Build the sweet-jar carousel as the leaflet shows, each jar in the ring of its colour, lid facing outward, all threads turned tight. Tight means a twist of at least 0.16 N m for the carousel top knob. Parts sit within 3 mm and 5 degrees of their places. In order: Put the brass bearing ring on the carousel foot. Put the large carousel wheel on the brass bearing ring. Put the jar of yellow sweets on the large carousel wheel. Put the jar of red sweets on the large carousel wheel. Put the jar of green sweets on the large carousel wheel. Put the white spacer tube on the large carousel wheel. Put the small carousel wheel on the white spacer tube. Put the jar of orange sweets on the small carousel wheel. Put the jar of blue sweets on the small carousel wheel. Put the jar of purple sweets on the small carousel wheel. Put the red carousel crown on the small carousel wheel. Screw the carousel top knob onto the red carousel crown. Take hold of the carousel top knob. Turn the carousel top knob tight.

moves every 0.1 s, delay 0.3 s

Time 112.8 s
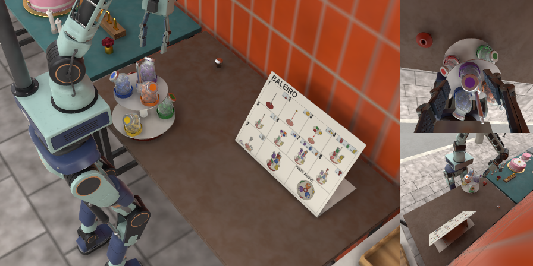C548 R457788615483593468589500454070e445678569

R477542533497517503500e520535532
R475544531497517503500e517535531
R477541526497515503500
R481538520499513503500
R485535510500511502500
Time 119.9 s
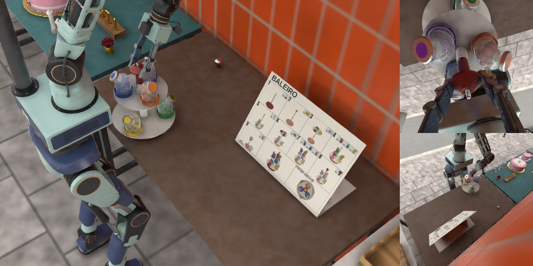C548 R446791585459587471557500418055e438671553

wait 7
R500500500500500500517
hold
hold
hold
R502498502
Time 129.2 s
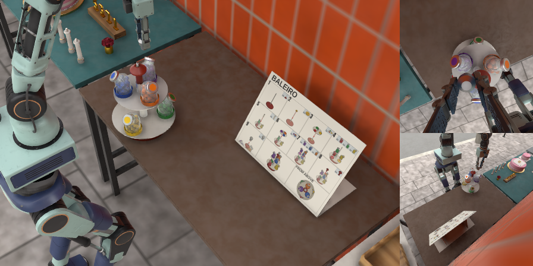C548 R450769593500600501542501409032e408668525

hold
hold
hold
hold
hold
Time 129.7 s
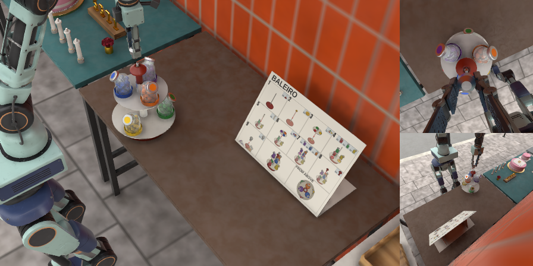C548 R445769584500600500542500409032e401668514

hold
R500501500
R501506500
R503511500
R503512500
R501510499
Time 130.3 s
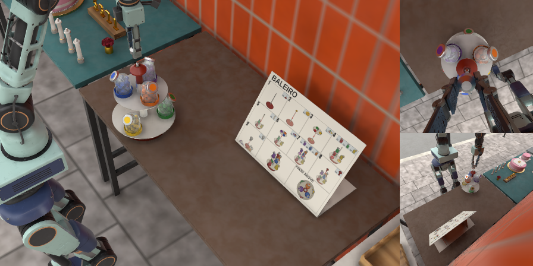C548 R445769584500600500542500409032e402669515

R500508499
R500508500
R500508500
R500507500
R500504500
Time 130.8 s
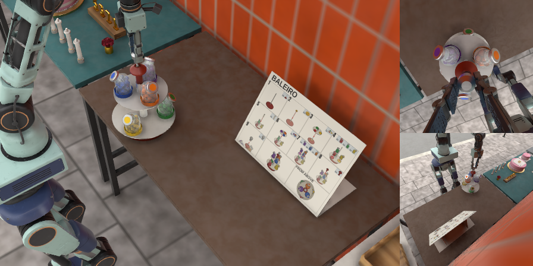C548 R446775584500600500542500409032e404670516

hold
hold
R500502500500513500500
R500502500500527500500
R500502499500537500500
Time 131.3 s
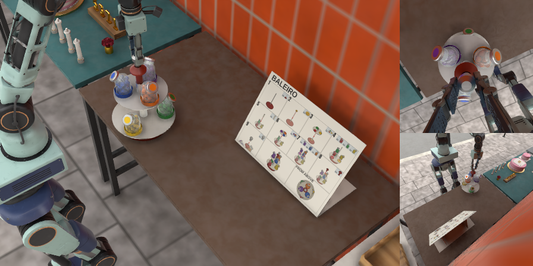C548 R446777584500600500542500409032e405670516

R500502499500544500500
R500502499499547500500
R499502499499548500500
R499502499500548500500
R499502499499547500500e497500503
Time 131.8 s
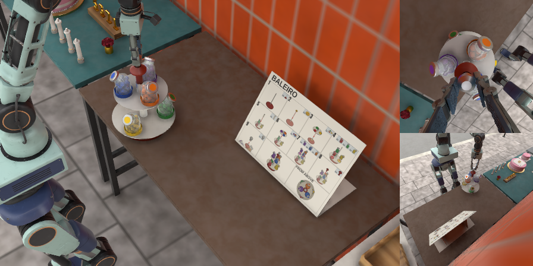C548 R446777584500600500475500403032e402669519

R499502499499548500500
R499502499500547500500
R499502499500547501500
R499502499500545501500
R499502499499537500500
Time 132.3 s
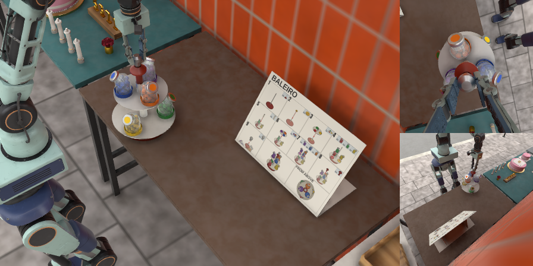C548 R446777584501600500413501452032e399669520

R499502499499526500500
R499502499499513501500
R499503499500505501512
hold
R499501500500500500500
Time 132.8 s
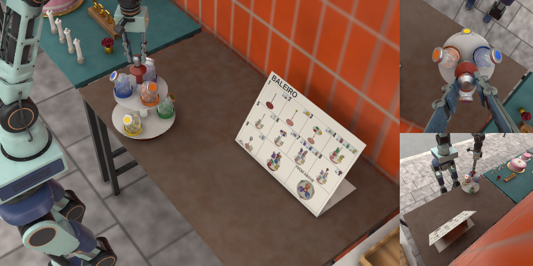C548 R446777584500600500401500515032e397669522

hold
hold
R501500501
R501500501500498500500
R500500501500486500500
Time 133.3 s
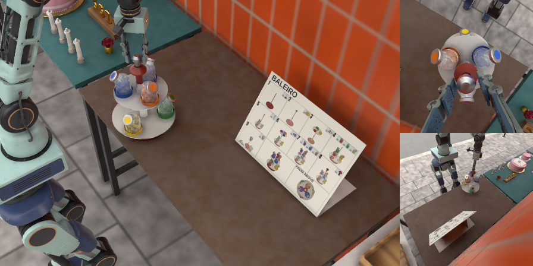C548 R445778584500600500401500516044e397669522

R500500500500472500500
R500500500500461500500
R500500500500453500500
R500500500500450500500e508501494
R500500500500450500500
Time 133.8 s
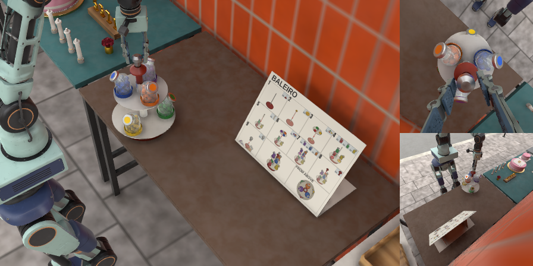C548 R446778584500600500402500479044e398669522

R501500500500449500500
R500500500500449501500
R500500500501449501500
R500500500501449500500
R500500500500449500500
